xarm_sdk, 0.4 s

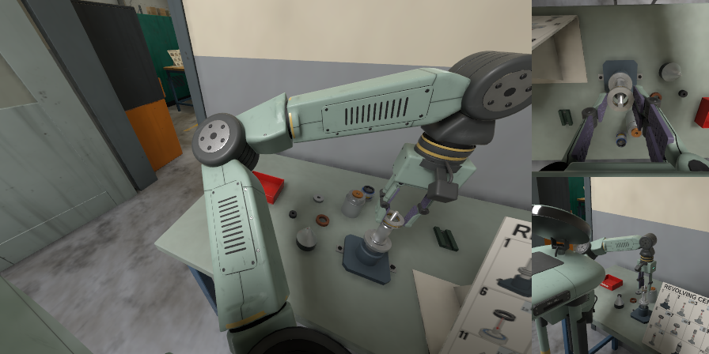R 569 -109 187, 0 0 -100, 0 100 0, 40. Base. Camera 234 36 481, 71 33 -62, 42 -91 0
arm.set_servo_cartesian([568.5, -108.8, 187.5, 179.9, -0.1, 179.9])
arm.set_gripper_position(283)
base.move(0.0, 0.0, 0.0)

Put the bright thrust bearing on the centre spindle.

arm.set_servo_cartesian([568.4, -109.0, 138.3, 180.1, -0.1, 179.9])
arm.set_gripper_position(207)
